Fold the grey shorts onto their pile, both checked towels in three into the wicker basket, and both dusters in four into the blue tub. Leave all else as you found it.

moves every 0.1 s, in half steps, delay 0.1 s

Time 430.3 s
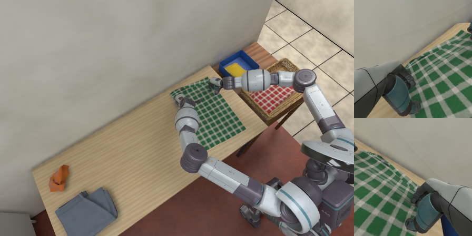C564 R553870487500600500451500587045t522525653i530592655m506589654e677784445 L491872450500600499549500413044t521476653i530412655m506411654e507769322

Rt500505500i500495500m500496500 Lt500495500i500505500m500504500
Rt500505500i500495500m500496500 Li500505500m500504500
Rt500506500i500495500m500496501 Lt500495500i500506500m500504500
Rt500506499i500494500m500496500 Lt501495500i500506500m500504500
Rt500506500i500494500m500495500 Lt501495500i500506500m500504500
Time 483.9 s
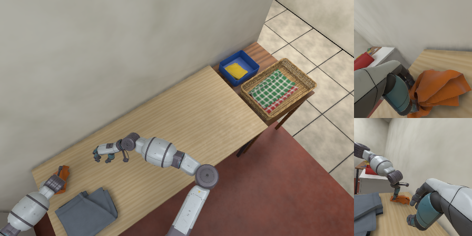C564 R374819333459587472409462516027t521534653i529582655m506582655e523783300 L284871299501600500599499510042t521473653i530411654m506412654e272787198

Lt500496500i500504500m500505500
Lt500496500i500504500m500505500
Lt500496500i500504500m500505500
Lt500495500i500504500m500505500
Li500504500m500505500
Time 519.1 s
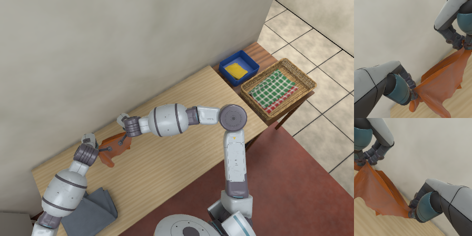C564 R419787371508599508431499573000t521549654i531564655m506558653e548719353 L374787339488599494545500411000t522450653i530434655m505440654e354745211

hold
hold
hold
hold
hold
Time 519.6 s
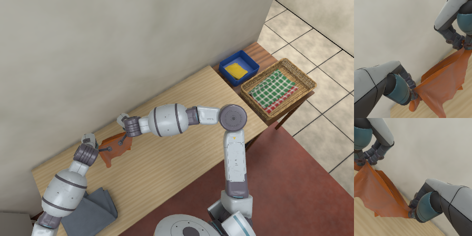C564 R419787371508599508431499573000t521549654i531564655m506558653e548719353 L374786339488599494545500411000t522450653i530434655m505440654e354745210

hold
hold
hold
hold
hold
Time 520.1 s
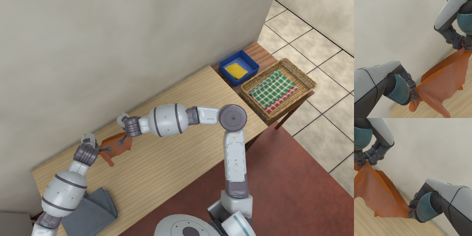C564 R419787371508599508431499573000t521549654i531564655m506558653e548719353 L374786339488599494545500411000t522450653i530434655m505440654e354745210

hold
hold
hold
hold
hold
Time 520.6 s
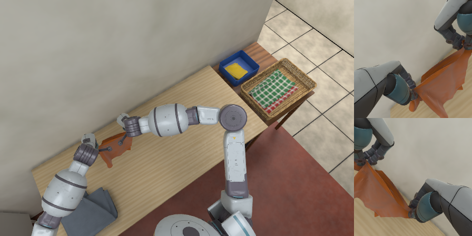C564 R419787371508599508431499573000t521549654i531564655m506558653e548719353 L374786339488599494545500411000t522450653i530434655m505440654e354745210

hold
hold
hold
hold
hold
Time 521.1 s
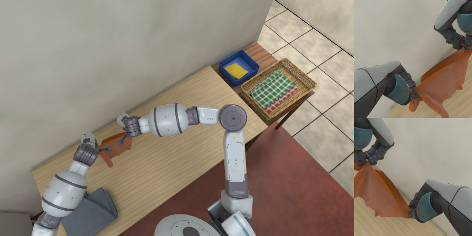C564 R419787371508599508431500573000t521549654i531564655m506558653e548719353 L374786339488599494545500411000t522450653i530434655m505440654e354745210

hold
hold
hold
hold
hold
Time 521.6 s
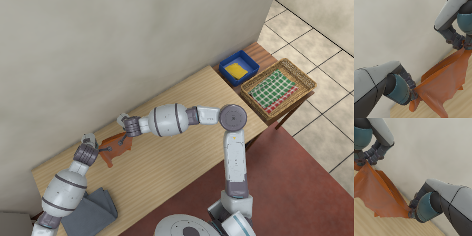C564 R419787371508599508431500573000t521549654i531564655m506558653e548719353 L374786339488599494545500411000t522450653i530434655m505440654e354745210

hold
hold
hold
R502492502e500504502 L498492498t504469486i499521490m502508495
R502484502e501510506 L498486498t501489494i499505496m501495498
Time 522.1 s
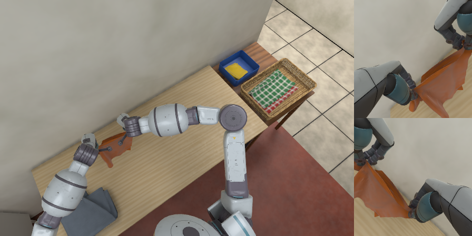C564 R419787371508599508431499573000t521549654i531564655m506558653e548719353 L374786339488599494545500411000t522450653i530434655m505440654e354745210

R502480502e501512508 L498478498t500511499i502488499m500478502
R502478502e501510506 L498476500t500520500i503482500m501483500
R502476502e501512506 L500474500t499523501i502482500m501481500
R500476500e499512506 L502476500t500513501i501491500m500490499
R500476500e497512507 L500476500t500504500i501498500m500495500
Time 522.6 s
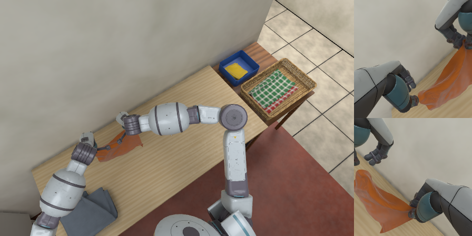C564 R419781371508599508432500573000t521549654i531564655m506558653e549722355 L374782339488599494546500411029t521466653i529416654m506420654e355743211

R498474500e497508505 L500478500t500499501m500499501
R500478500e497512507 L500480500
R500482500e497512507 L500480500i500501500
Re497510505
hold
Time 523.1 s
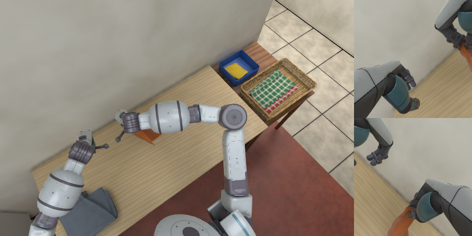C564 R419776371508599508431500573000t521549654i531564655m506558653e549725357 L374776339488599494546500411036t521470654i530414654m506414655e356741211

L500500500
hold
hold
hold
R500498500 L502500500
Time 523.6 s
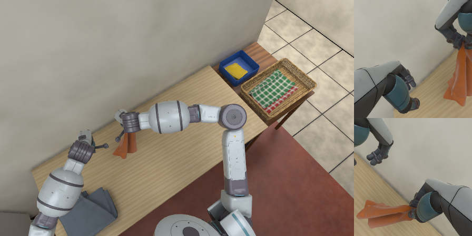C564 R419775371508599508431500573000t521549654i531564655m506558653e549725357 L374775339488599494546500411035t521470654i530415654m506414655e356741211

R502498500
hold
hold
hold
hold
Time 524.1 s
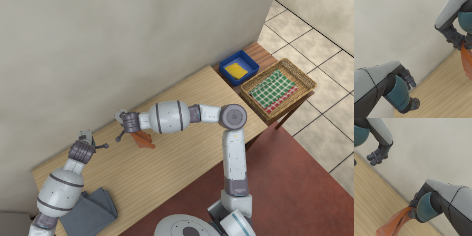C564 R419775371508599508431500573000t521549654i531564655m506558653e549725357 L374775339488599494546500411035t521470654i530415654m506414655e356741211

R500498500502500498500e494506503 L493500495503500495500
R500496500504502497500e493510505 L488500490504500489500
R500494498504502497500e491512505 L479502485507500483500
R500492498506502497500e490508503 L475504482511500478500
R500492498506504497500 L473506480514500474500
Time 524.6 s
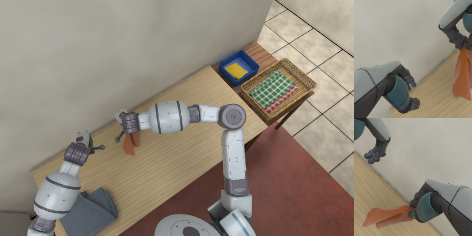C564 R420774371510599510432499573000t521549654i531564655m506558653e548727358 L372775338495600497545500411035t521470654i530415654m506414655e354743207

R498492498506504497500 L475504480516500473500
R498494498508504497500 L477510479516498473500e488534445
R500496498508504497500 L481514481516498471500
R500496498508504497500 L483520482514496472500
R498496500506502497500 L483526482514496474500
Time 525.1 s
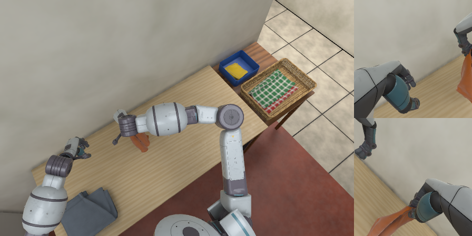C564 R419773371513598515435497576000t521549654i531564655m506558653e545726357 L367777333519598510546501411035t521470654i530415654m506414655e350753193

R498496498505502495500 L485532482516496473500
R498498498508504497500e486504500 L485536482516496471500
R497496496508504497500e484512504 L487540482516496471500
R498498498506504497500 L490542485516496473500
R498496500506504497500e488502500 L492544489516496473500
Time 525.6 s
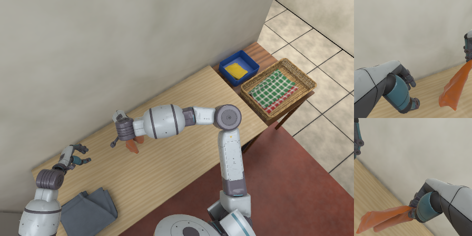C564 R419772371516597521437494577000t521549654i531564655m506558653e542726357 L364785329541588524550500413035t521470654i530415654m506414655e348765181

R500496498508504497500 L494546489516496473500
R500498498508504497500 L497546490516494473500
R498498498508504497500 L501546494516496473500
R498498498506504497500 L508548501518496473500e504532471
R498498498506504497500 L513554506518496473500e503532481
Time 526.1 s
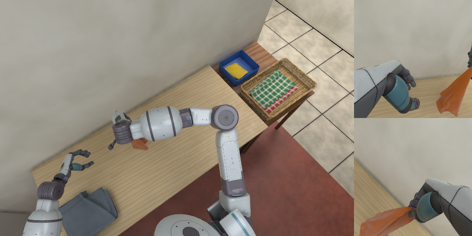C564 R419771371519595526439491579000t521549654i531564655m506558653e539725356 L364796327559571538553500415035t521470654i530415654m506414655e349775170

R498498498506504497500 L520558511518496473500e502536488
R498498498508504497500 L524560514516496473500
R498500498508504497500 L527560516516496475500
R498498498506502497500 L527554518515498478500
R498500498504502497500 L524546514511498482500
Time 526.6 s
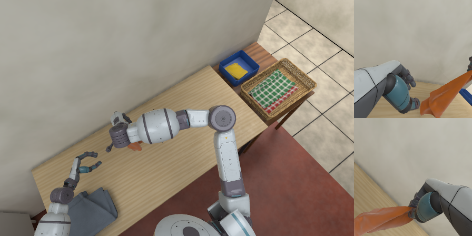C564 R418770370523592531442487581000t521549654i531564655m506558653e536723354 L370810330572549549556500417035t521470654i530415654m506414655e349785167

L520534511510498486500
R500500500502502500500 L511518506
hold
hold
hold
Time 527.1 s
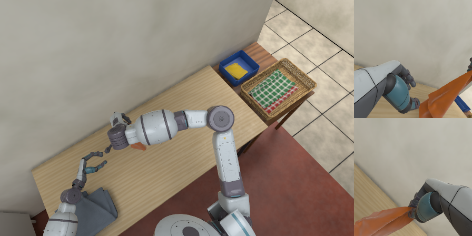C564 R418770370524592532443486581000t521549654i531564655m506558653e534722353 L374817333576538553557500418035t521470654i530415654m506414655e350792168

hold
hold
hold
hold
hold
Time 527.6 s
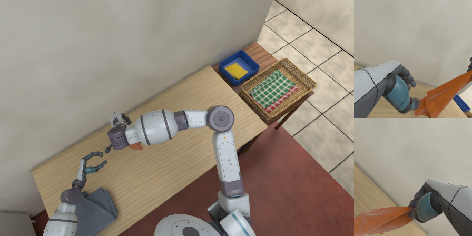C564 R418770370524592532443486581000t521549654i531564655m506558653e534722353 L374817333576538553557500418035t521470654i530415654m506414655e350792168

hold
hold
hold
hold
hold
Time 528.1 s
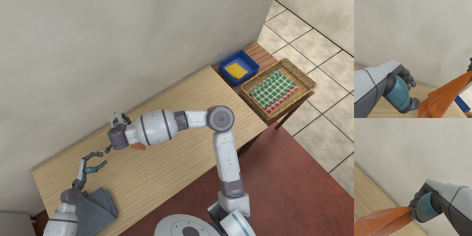C564 R418770370524592532443486581000t521549654i531564655m506558653e534722353 L374817333576538553557500418035t521470654i530415654m506414655e350792168

hold
hold
hold
hold
hold
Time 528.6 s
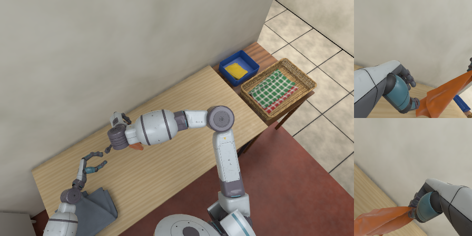C564 R418770370524592532443486581000t521549654i531564655m506558653e534722353 L374817333576538553557500418035t521470654i530415654m506414655e350792168

hold
hold
hold
hold
hold
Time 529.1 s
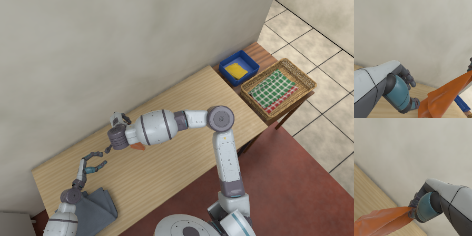C564 R418770370524592532443486581000t521549654i531564655m506558653e534722353 L374817333576538553557500418035t521470654i530415654m506414655e350792168

hold
hold
hold
hold
hold
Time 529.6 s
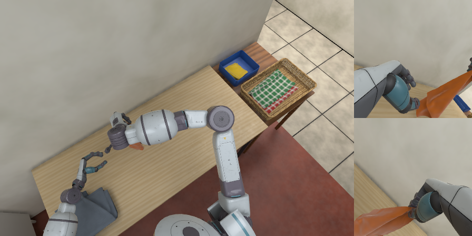C564 R418770370524592532443486581000t521549654i531564655m506558653e534722353 L374817333576538553557500418035t521470654i530415654m506414655e350792168

hold
hold
hold
hold
hold
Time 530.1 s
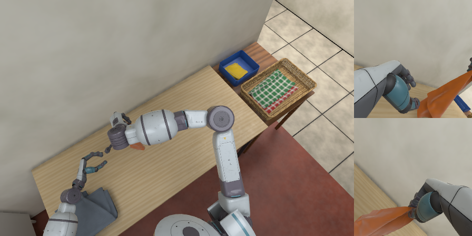C564 R418770370524592532443486581000t521549654i531564655m506558653e534722353 L374817333576538553557500418035t521470654i530415654m506414655e350792168

hold
hold
hold
hold
hold
hold
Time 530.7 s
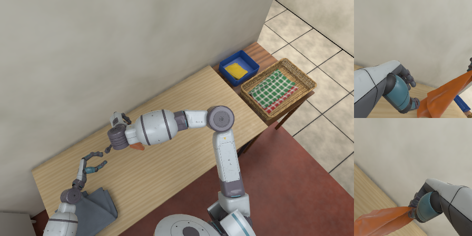C564 R418770370524592532443486581000t521549654i531564655m506558653e534722353 L374817333576538553557500418035t521470654i530415654m506414655e350792168

hold
R500500498500496500500 L502500502t500498500m500502500
R502498498500492500500 L505500503500502498500t500496499m500501499
R502496500500488500500 L507500505502502498500t501491498i500504499m500503499
R502496500500484500500 L505500505502502498500t500500499i500502500m500501500
R502496498498480500500 L507498507502504498500t500497500m500501500
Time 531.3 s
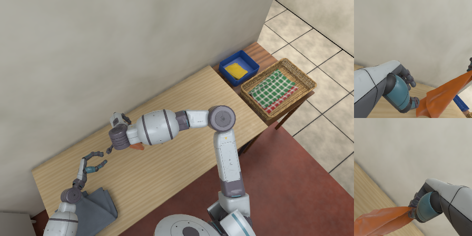C564 R418770370522591534439486578000t521549654i531564655m506558653e536723354 L375817333577537552556500417029t522465653i530416654m506416654e350793169

R504496497498476500500e534506509 L507498507502506498500t499504501i500499501
R504496499500476500500 L507502507501504496500t500503501
R504494497500474502500 L507500509501504496500
R504494497500474502500 L509502509501506496500
R502494500498474500500 L509500509
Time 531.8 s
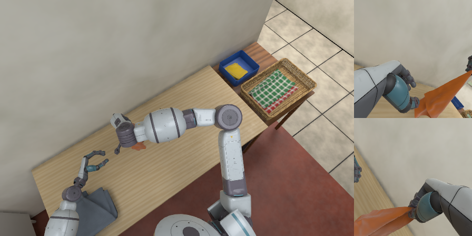C564 R418769369515592537424486563000t521549654i531564655m506558653e544725356 L377817335580534550553499415031t521467653i530416655m506417654e350796172

R502496500498476500500 L507500509502504498500
R502494498500476500500e531510507 L509500509502506498500
R504492497500474500500 L509500509501506496500
R504494497498474500500 L507498509503504495500
R504496499498474502500 L507502507501504496500
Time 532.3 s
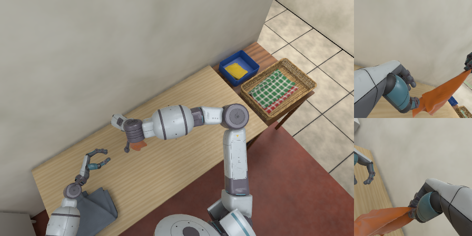C564 R419767369506591540411487544000t521549654i531563655m506558653e552728359 L379816337583531546549499413031t522467653i530416655m506417654e350800175

R502496500500474502500 L509500509502504498500
R502494500500476500500 L509500509502506498500
R502494498498476500500e523512505 L509500509501506496500
R502494498498474500500 L507500507501504496500
R504494499500474500500 L509500507502504498500
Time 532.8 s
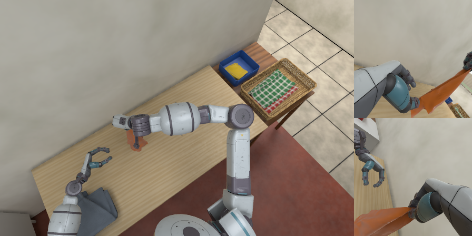C564 R419766369496592540404486523000t521549654i531563655m506558653e559733361 L382817339586528543545499411031t522467653i530416655m506417654e350803179

R504494499500474500500 L509500509502504498500e500506514
R502494502498474500500 L510500511501506496500e500508516
R502494502498474500500 L507500509501506496500e500510514
R502496500500476500500 L507500509501504496500
R502496498500476500500 L507500509504504497500
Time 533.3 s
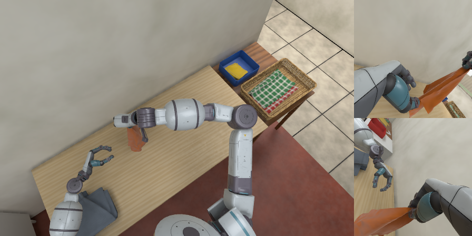C564 R419764369487592538401486499000t520549654i531563655m506559653e564738362 L384816341589525539541499409031t522467653i530416655m506417654e350806182

R502490498498474500500e509514505 L509498509504506497500
R502494502498474500500 L509500507501506496500
R502494502500474500500 L509498509501504496500e504518514
R502496500500474500500 L509502509502504498500e506524513
R502494500500476500500 L509502509502504498500e506524515
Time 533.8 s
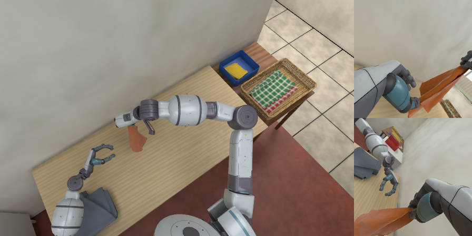C564 R419762368479592534404486476000t520549654i531562655m506559653e565743364 L386816343591521536537499407031t522467653i530416655m506417654e351809186

R502494500498476500500 L507500507501504496500
R502496500498476500500 L507500507501504496500
R502496500500478500500 L507498509502504498500
R500496502500482500500 L507500507502504498500
R500496500500486500500 L505502505500504498500
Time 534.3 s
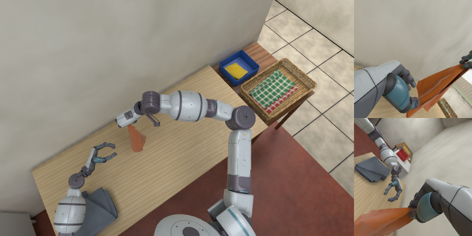C564 R420761368471592528411486456000t520549654i531562655m506559653e564748365 L389816345593518533533500406031t522467653i530416655m506417654e352814190

R500498500500490500500 L503500504e503514508
R502498498500494500500 L502498502e505514503
Le502508500
R500498500 L500498500502500500500
hold
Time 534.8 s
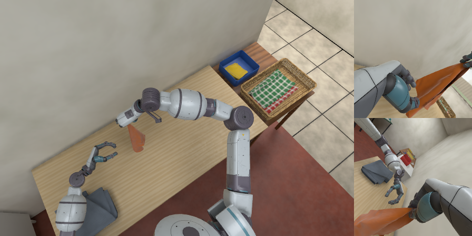C564 R420760368469592526415486449000t520549654i531562655m506559653e563750366 L390816346593517531532499405031t522467653i530416655m506417654e353816191

hold
hold
hold
hold
hold
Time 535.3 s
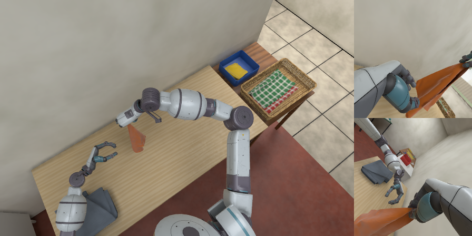C564 R420760368469592526415486449000t520549654i531562655m506559653e563750366 L390816346594517531531500405031t522467653i530416655m506417654e353817191

hold
L502500498
L505504495500498500500
L509506491500496500500
L516510485500492500500
L520514483500488500500
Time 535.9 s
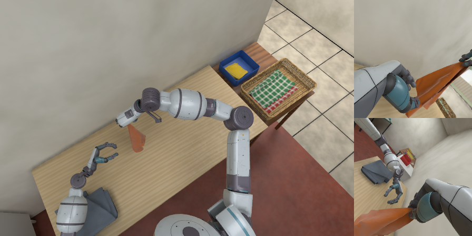C564 R420760368469592525415486449000t520549654i531562655m506559653e563750366 L391817345593517533533500406031t522467653i530416655m506417654e353817190

L525518480500486500500
L529518479500486500500
L530518481500486500500e497482468
L530518485500486500500e496478474
L530520487500486500500e495474483
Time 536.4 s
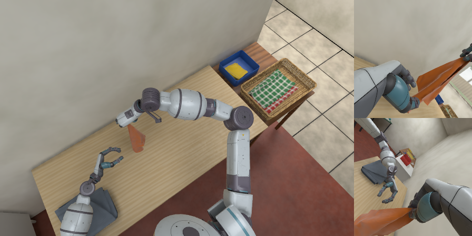C564 R420760368469592525415486449000t520549654i531562655m506559653e563750366 L398821340588517545545500411031t522468653i530416655m506417654e353815180

L533520489500486500500e494472485
L533520491500486500500
L533518493500486500500
L531518493500488500500
L532520495500488500500
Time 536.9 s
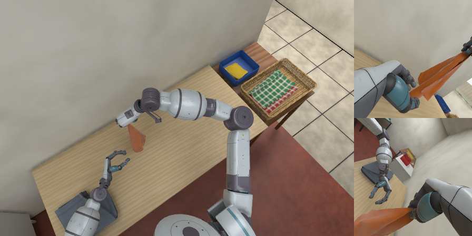C564 R420760368469592526415486449000t520549654i531562655m506559653e563750366 L406826338581517556557500418031t522468653i530416655m506417654e350806177

L536522497498488500500
L538522500498490502500
L539522504498490502500
L539522506500490500500
L538518510500490500500
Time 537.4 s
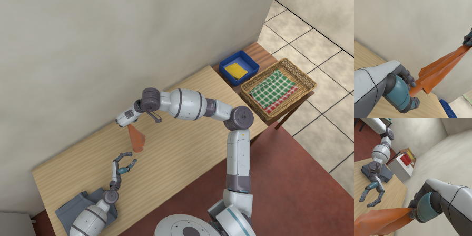C564 R420760368469592526415486449000t520549654i531562655m506559653e563750366 L416832338575517564565500424031t522468653i530416655m506417654e348794184

L533516517498492500500
L528510526
L521508533
L514504536
L506502538
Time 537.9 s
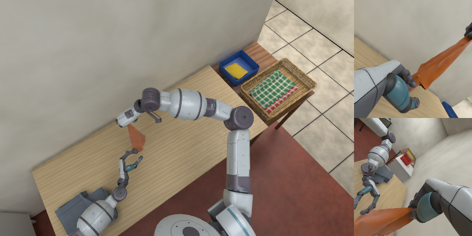C564 R420760368469592526415486449000t520549654i531562655m506559653e563750366 L423835345572517567568500427031t522468653i530416655m506417654e348793195

L498500537
L493500533
L490498528
L491498520
L494500511
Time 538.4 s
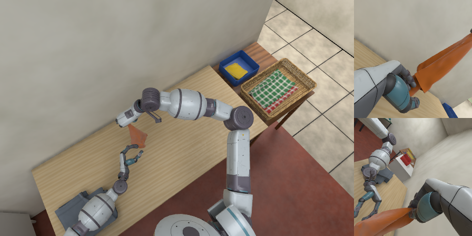C564 R420760368469592526415486449000t520549654i531562655m506559653e563750366 L422835353572517567568500427031t522468653i530416655m506417654e349794203

hold
hold
hold
hold
hold
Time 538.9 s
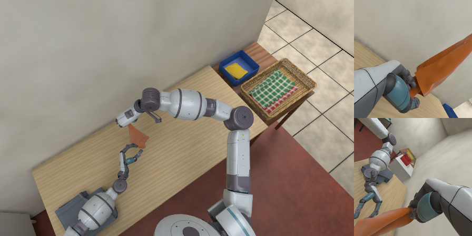C564 R420760368469592526415486449000t520549654i531562655m506559653e563750366 L422835354572518567568500427031t522468653i530416655m506417654e349794204

hold
hold
hold
hold
hold
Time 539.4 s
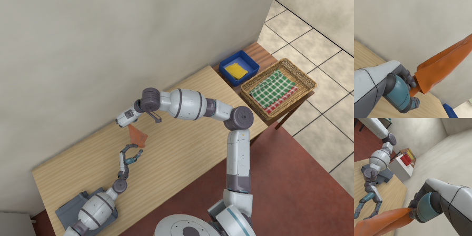C564 R420760368469592526415486449000t520549654i531562655m506559653e563750366 L422835354572518567568500427031t522468653i530416655m506417654e349794204

hold
hold
hold
hold
hold
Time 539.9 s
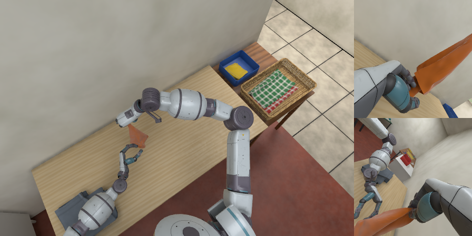C564 R420760368469592526415486449000t520549654i531562655m506559653e563750366 L422835354572518567568500427031t522468653i530416655m506417654e349794204

hold
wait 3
L501500506
L502500512
L503498518
L503498520
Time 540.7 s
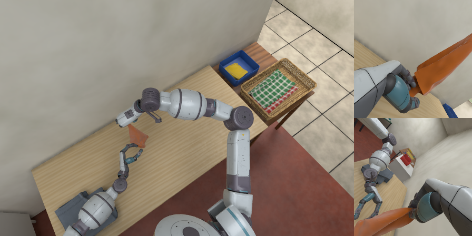C564 R420760368469592526415486449000t520549654i531562655m506559653e563750366 L422835355572517567568500427031t522468653i530416655m506417654e349794205

L501500522
L501500522
L503500522
L503500522
L501500522
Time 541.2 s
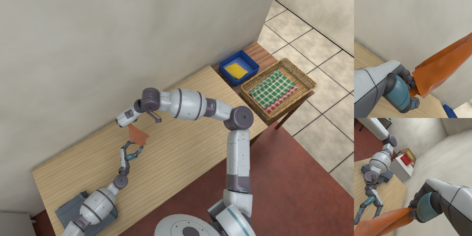C564 R420760368469592526415486449000t520549654i531562655m506559653e563750366 L423835361572517567568499427031t522468653i530416655m506417654e350794211

L501500520
L501500518
L502500516
L501498508
hold
